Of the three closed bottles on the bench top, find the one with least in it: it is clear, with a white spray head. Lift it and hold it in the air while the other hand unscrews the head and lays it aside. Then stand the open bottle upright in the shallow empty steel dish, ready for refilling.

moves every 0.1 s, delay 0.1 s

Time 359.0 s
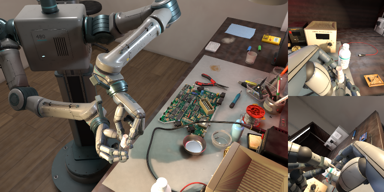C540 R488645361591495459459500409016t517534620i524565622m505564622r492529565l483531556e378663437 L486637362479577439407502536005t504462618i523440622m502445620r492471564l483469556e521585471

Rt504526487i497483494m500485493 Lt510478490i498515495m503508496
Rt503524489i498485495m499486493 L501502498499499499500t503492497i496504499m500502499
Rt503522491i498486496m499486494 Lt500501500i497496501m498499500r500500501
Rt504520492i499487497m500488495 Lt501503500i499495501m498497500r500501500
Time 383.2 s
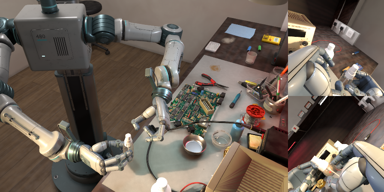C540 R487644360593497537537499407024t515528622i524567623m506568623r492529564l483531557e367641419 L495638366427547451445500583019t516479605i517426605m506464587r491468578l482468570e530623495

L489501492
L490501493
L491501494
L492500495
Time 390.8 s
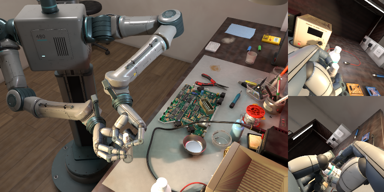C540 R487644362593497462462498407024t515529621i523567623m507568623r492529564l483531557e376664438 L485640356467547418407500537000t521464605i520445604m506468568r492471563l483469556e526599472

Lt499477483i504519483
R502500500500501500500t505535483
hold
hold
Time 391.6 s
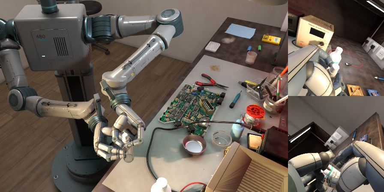C540 R487644362591497460460498409024t516527622i523566623m506567622r492529564l483531557e377664438 L485640356469546417406500535000t521464606i520445604m506469566r492471563l483469556e526599471

R500500497500493500500t504527489 L501500503t500505500i500496500m500500499r499500500
R500499497501490500500i498488497 L501500503t498515497i498483500m501499508r500501505l500500506
R500499497501488500500t505527490m499487495 L502500504t497518499i497477499m501497514r500499509l500501507
R500499497500487500500 L502500504t496513500i497479498m501498512l500500507
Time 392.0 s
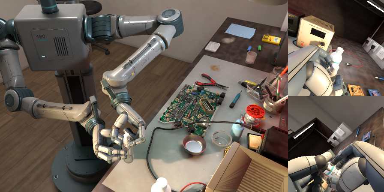C540 R487644362595497469469499405024t515527622i524566623m506567622r492529564l483531557e373663435 L485640357469546417406500535001t520470606i519438606m506469567r492471565l483469557e526599472

R500499498499486500500t503527490m499488495 L502500505t498504500i498492499m500496511l500500506
R500499498500486500500t502526490 L503500507t498499499i499502500m500497508r499498506l500498507
R500499498500488500500 L505497510503503499500i500506501m500497507r499499503l500499503
R500499498500489500500 L506494512506506497500m500498504r499499503l500499502
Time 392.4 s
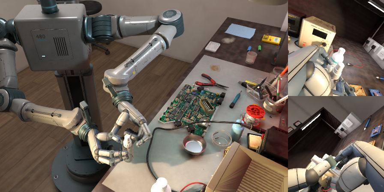C540 R487644361599497489488499401024t516527622i524567623m506567622r492529564l483531557e367659430 L486640359469547417406500535023t517481606i516420604m507465583r492470574l482469566e527601475

R500499499500490500500 L505491511508508495500r500499502l500499502
R500500498500492500500 L503488506509510493500
R500500498500494500500 L501486501510511491500
R499500499500496500500 L500486498511511490500l500500502
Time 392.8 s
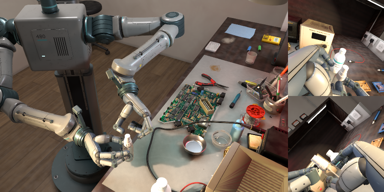C540 R487644361600497503503499400024t516527622i524567623m505567622r492529564l483531557e364655426 L488636364464558426411503545020t516479605i517425605m507464586r491469578l482468569e530606483

R499500499500498500500 L499485497511511489500
L499485497510511489500
L499486497510511489500
Rt501525491 L499487497510511489500
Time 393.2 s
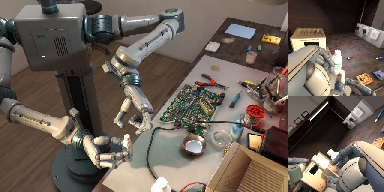C540 R487644361600497507507499400024t516527622i524567623m505567622r492529564l483531557e364653425 L488630363465575445422509562020t516479605i517425605m507464586r491468578l482468570e528599481

L498489497510511489500
L498491497510511489500
L498493497510511489500
L498496497510511490500
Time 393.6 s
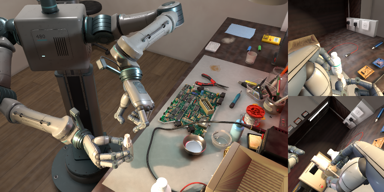C540 R487644361600497507507499400025t515527622i524566623m505567622r492529564l483531557e364653425 L488626362471588462435511575020t516479605i517425605m507464586r491468578l482468570e525591477

L498497496510511489500
L498498496510511489500
L498498497510511489500
L498498497510511490500
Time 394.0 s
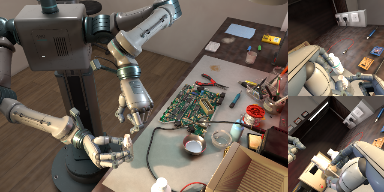C540 R487644361600497507507499400025t515527622i524566623m505567622r492529564l483531557e364653425 L487625362480595478449509585020t516479605i517425605m507464586r491468578l482468570e522585473

L498497497509510490500
L498498497509509490500
L498499498508508492500
L499499498506507494500
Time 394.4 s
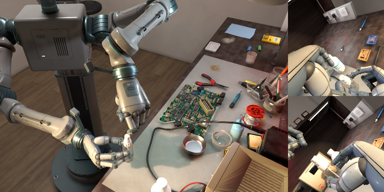C540 R487644361600497507507499400025t515527622i524566623m505567622r492529564l483531557e364653425 L487624361494600494463504593020t516479605i517425605m507464586r491468578l482468570e516578468

L500499499503504496500
hold
hold
hold
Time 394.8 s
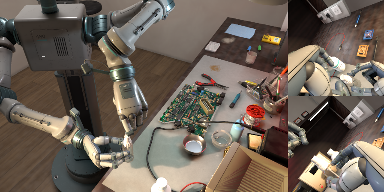C540 R487644361600497507507499400025t515527622i524566623m505567622r492529564l483531557e364653425 L487624361500600500470500595020t516479605i517425605m507464586r491468578l482468570e514576465

Lt501502503i500497505m499498503
Lt502509511i499488512m498487520
Rt502526490m500489496 Lt501520515i504478514m498468533
Lt499526513i506477509m500448532
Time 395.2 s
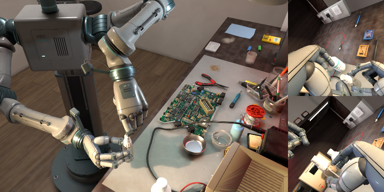C540 R487644361600497507507499400025t515527622i524566623m505567622r492529564l483531557e364653425 L487624361500600500470500595031t518484612i516418614m506458597r491468578l482468570e514576466

Lt498522507i506486503m501448519
Lt498513502i504495500m502462505
Li502497499m501478499
Lm501490499
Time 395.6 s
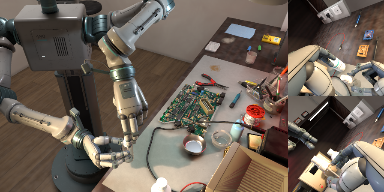C540 R487644361600497507507499400025t515527622i524566623m506567623r492529564l483531557e364653425 L487624361500600500470500595091t516508622i522399620m506405624r491468578l482468570e514576466

Lt499493500i501503501m500507500
Lt499487500i501510503m500513500
Lt500487500
Lt500488500i500511503m500512500
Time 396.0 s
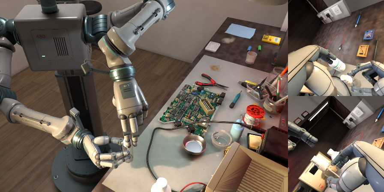C540 R487644361600497507507499400025t515527622i524566623m506567623r492529564l483531557e364653425 L487624361500600500469500595081t515501622i524403621m506406623r491468578l482468570e514576466

Lt500489500i500518501m500512500
Lt500490500i500517501m500512500
Lt500492500i500512500m500512500
Lt500494500i500503500m500505500
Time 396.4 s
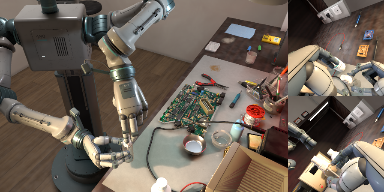C540 R487644361600497507507499400025t515527622i524566623m506567623r492529564l483531557e364653425 L487624361500600500469500595052t515488622i524422623m506419623r491468578l482468570e514576466

Lt500495500i500504500m500505500
Lt500494500m500503500
Lt500501500
Lt501487497i499509499m500510498r500501497l501500498
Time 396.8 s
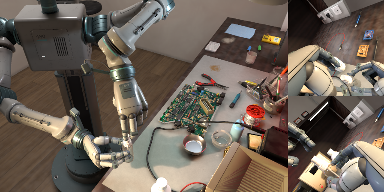C540 R487644361600497507507499400025t515527622i524566623m506567623r492529564l483531557e364653425 L487624361500600500469500595040t515482622i524426623m506426623r491468578l482468570e514576466

Lt500497500i499500500m500501500r500501500l500499501
Lt500489498i499505499m500505499r500501499l501500500
Lt499502501i500496500m500496501r500500501l500499502
Ll500500501
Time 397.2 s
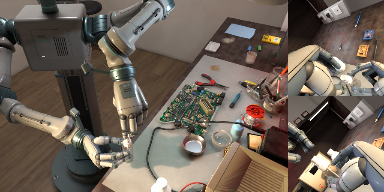C540 R487644361600497507507499400025t515527622i524566623m506567623r492529564l483531557e364653425 L487624361500600500469500595028t515474621i523431622m506431622r491469578l482468570e514576466

Lm500496501
hold
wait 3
L500505500
L500509500
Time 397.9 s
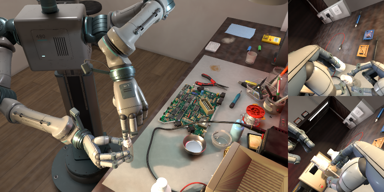C540 R487644361600497507507499400025t515527622i524566623m506567623r492529564l483531557e364653425 L487624361500600500469500595035t515477622i523427623m506427623r491469578l482468571e514576466

L500512500
L500513500
L500513500
L501512499
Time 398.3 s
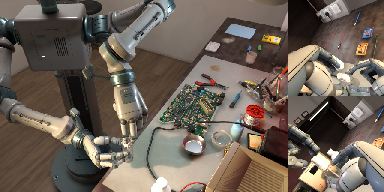C540 R487644361600497507507499400025t515527622i524566623m506567623r492529564l483531557e364653425 L487630361500600500470500595035t515477622i523427623m506427623r491469578l482468571e515578465

L501512499
L500511500e503507499
L500509500
L501508500
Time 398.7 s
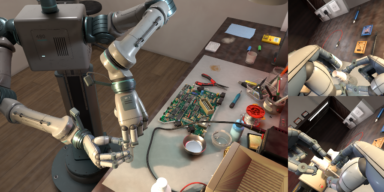C540 R487644361600497507507499400025t515527622i524566623m506567623r492529564l483531557e363653425 L487634360500600500470500595035t515477622i523427623m506427623r491469578l482468571e516581464

Rt504526490
hold
hold
L499501500t500494500i500510500m500511500
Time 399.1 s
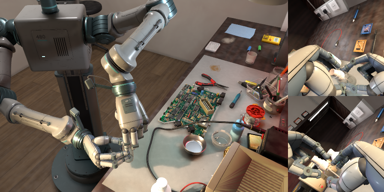C540 R487644361600497507507499400025t515527622i524567623m506567622r492529564l483531557e363653425 L487636360500600500470500595035t515477622i523427623m506427623r491469578l482468571e516581464

L499502500
L500502500i500509500m500506500
Lt500496500m500501500
Lt500496500i500499500
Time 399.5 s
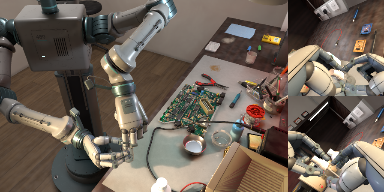C540 R487644361600497507507499400025t515527622i524566623m506567623r492529564l483531557e363653425 L487637360500600500470500595021t515472622i524436623m506435623r491469578l482468571e516581464

L500500500500497500500t500496500
L499500500500480500500t500498499i500503499m500503499r500500499
L499500500500462500500t501493498i499507499m500506498r500501496l501500498
L499499500500453500500t502488495i499510498m500509496l502501496
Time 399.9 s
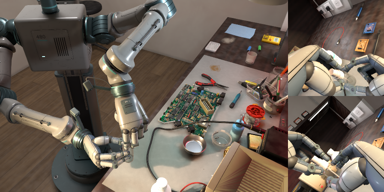C540 R487644361600497507507499400025t515527622i524566623m506567623r492529564l483531557e363653425 L487637360500600500458500591019t515469622i524435623m506435623r491469578l482468571e514579463

L499499500500452499500t502485494i499509498m500510496r500501496
L499500500501452499500t503483494i499510498m499511496r500501496l502500496
L499500501501452500500t503481492i498511497r500501496l502500496
L498500501500451500500t503480492i498512497m499512495r500501496
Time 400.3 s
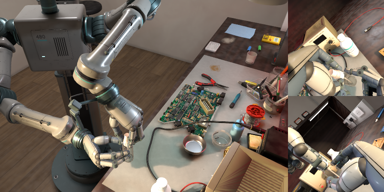C540 R487644361600497507507498400025t515527622i524566623m506567623r492529564l483531557e364653425 L487637360500600500409500542016t515468621i524438623m507437623r492470575l483469566e498571451

L498500500500453500500r500501496l501501496
L498499500501453500500t502482493m500511495r500501496l500501496
L498500501501456501500t502483493i498510497r500501496
L498500500500473501500t502485495i498508498m500509497r500501496l500500497
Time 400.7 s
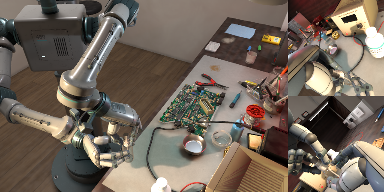C540 R487644361600497507507498400025t515527622i524566623m506567623r492529564l483531557e363653425 L488636360500600499405500470015t515468621i525438623m506437623r492471570l484469561e481574437

L499499501500491500500t502488495i498507498m499507497r500501496
L500499502t501487495i498508498m499508497r500500496l500499498
Lt501486495i498509498
Lt501489496i498507498m500506497
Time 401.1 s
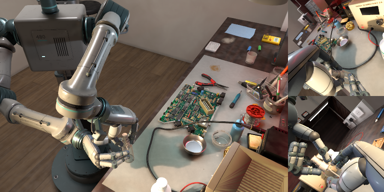C540 R487644361600497507507498400025t514527622i524566623m506567623r492529564l483531557e363653425 L487637360500600499415500447016t516468621i524437623m506437623r492472566l483469558e476577433

Lt500496499i500502499m500502499r500500501l500500501
Lt500501500i500499500m500499500
Lt500503500i500497500m500497500
Lt500505500i500495500m500495500
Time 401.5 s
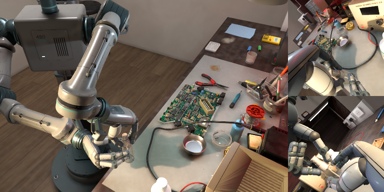C540 R487644361600497507507498400025t514527622i524566623m506567623r492529564l483531557e363653425 L487637360500600499415500447018t516469621i525436623m506436623r492472566l483469558e476577433

Lt499508500i500493500m500492500r500500503l500500505
Lt499506501i499493500m500494500r500500505l500500508
L501499500500500500500i499496500m500497500r499498508l500500506
Li499499500l500500506
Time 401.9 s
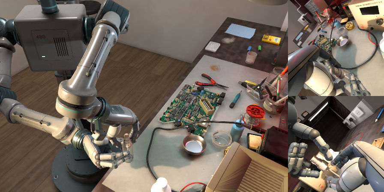C540 R487644361600497507507499400025t515527622i524566623m506567623r492529564l483531557e364653425 L487637360500600500415500448033t515476622i524428623m506428623r492472571l483469563e476577433

Li500501500r499498505l500500505
L501500500500503500500
L501501500500520500500r500499502l500499502
L501500500500538500500r500499501l500499502
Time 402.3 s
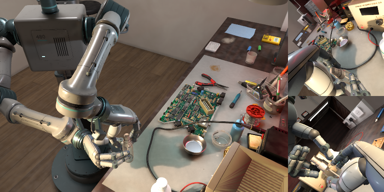C540 R487644361600497507507499400025t515527622i524566623m506567623r492529564l483531557e363653425 L487637360500600500412500452033t515477622i524428623m506428623r491469577l482469568e478575435

L501499501500547500500
L501499501500548500500l500499502
L500500500500548500500
L501501499499547500500
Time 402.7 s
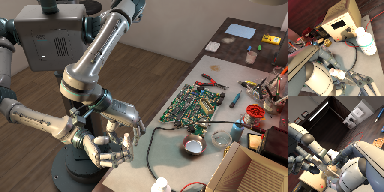C540 R487644361600497507507499400025t515527622i524566623m506567623r492529564l483531557e363653425 L487636361500600500401500512033t515477622i524428623m506428623r491469578l482469569e490570445

L501500499499547500500
L501500500500548500500
L501501500500548500500e539525528
L501501500500545501500
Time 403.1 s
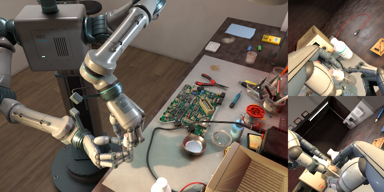C540 R487644361600497507507499400025t515527622i524566623m506567623r492529564l483531557e363653425 L487636360501600500440500580033t515477622i524428623m506428623r491468578l482468570e511576461

L502501500500527501500
L501500499500509500500
L500501500500501500500
hold
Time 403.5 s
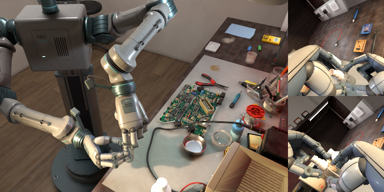C540 R487644361600497507507499400025t515527622i524566623m506567623r492529564l483531557e364653425 L487636360501600500470501595033t515477622i524428623m506428623r491468578l482468570e516581464

hold
hold
hold
Lt500494500i500505500m500505500
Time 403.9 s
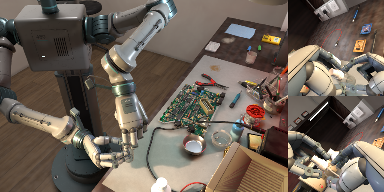C540 R487644361600497507507499400025t515527622i524566623m506567623r492529564l483531557e364653425 L487636361500600499470501595033t515477622i524428623m506428623r491468578l482468570e516581464

hold
Lt500494500i500505500m500505500
Lt500495500i500505500m500505500
Lt500498500m500503500
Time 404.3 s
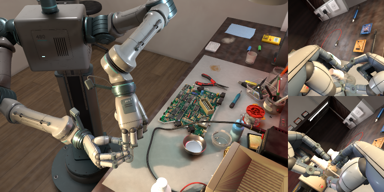C540 R487644361600497507507499400025t515527622i524566623m506567623r492529564l483531557e364653425 L487637360500600499470501595022t515471622i524433623m506433623r491468578l482468570e516581464

Lt500493498i500504499m500504499r500501498
Lt501486495i499507498m500507497r500501496l501500497
Lt502478491i498511497m499511495l501501496
Lt502478491i498511497m499511495r500501496l502501496
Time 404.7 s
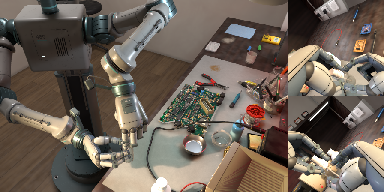C540 R487644361600497507507499400025t515527622i524566623m506567623r492529564l483531557e364653425 L487637360500600499470501595017t515468622i524436623m506436623r491469578l482468569e516581464

Li498512497m499512495r500501496l502500496
Lr500501496l502500496
Lr500501496l501501496
L500499500500489500500t503479491r500501496l500501496
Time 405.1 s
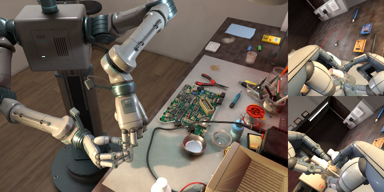C540 R487644361600497507507499400025t515527622i524566623m506567623r492529564l483531557e364653425 L487637360500600499470501595015t515467621i524437623m505437622r491470573l484469563e516581464

L500499500500470500500m500511496r500501496l500501497
L499499500500456500500
L498499500500452500500t503480492i498511497r500501496l500499498
L499499500501452500500t502481492r500500496
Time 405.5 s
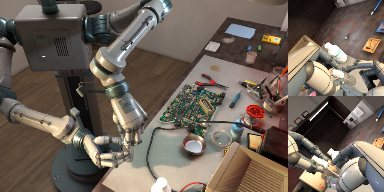C540 R487644361600497507507498400025t515527622i524566623m506567623r492529564l483531557e364653425 L487636360500600499430500571015t515466621i524436623m506436623r492471569l484470559e505573456

L500499500501452500500t502482493i498510497m500510496r500500496
L499500501500452499500t502484494r500500496l500500499
L498500501500453499500i499509498m500509496
L498499500501453500500r500500497
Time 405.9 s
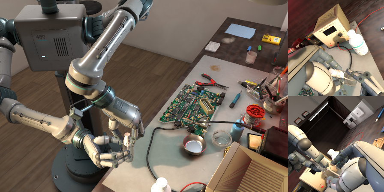C540 R487644361600497507507498400025t515527622i524566623m506567623r492529564l483531557e364653425 L487637361500600499400500506015t515467621i523436623m506436623r492472566l483469557e487571442

L499499500501452501500
L499500500500463501500
L499500501500482500500
Lt501485495m500508497
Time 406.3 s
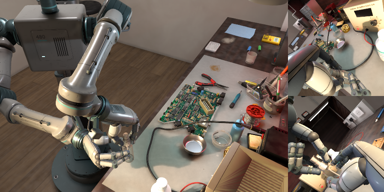C540 R487644361600497507507498400025t515527622i524566623m506567623r492529564l483531557e363653425 L487637360500600499414500448015t516467621i524436623m506437623r492472564l483469556e476577433

Lt501486495
hold
Lt500493497i499504499m500504498r500500499
L500499500t500499500i500499500m499500500r500500501
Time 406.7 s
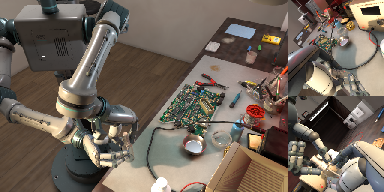C540 R487644361600497507507498400025t515527622i524566623m506567623r492529564l483531557e363653425 L487636360500600499415500447016t516467622i524436623m507437623r492472564l483469556e476577433

Rt505527489i498488497 Lt500502500i500498500m500498500r499500500
Lt500504500i500496500m500496500r500500499
Lt500508500i500493500m500492500r500500503l500500502
Lt499508500i499492500m500494500l500500509
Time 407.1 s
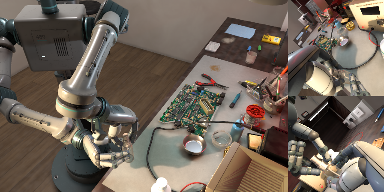C540 R487644361600497507507498400024t516528622i524567623m506567623r492529564l483531557e363653425 L487636361500600499415500447022t516470622i524433623m506434623r492472565l483469556e476577433

L501500500t499505500i499495500r500498509l500500507
Li500499500l500499510
Rt502525490 Li500502500r500499505
L501500500r499499503l500499505
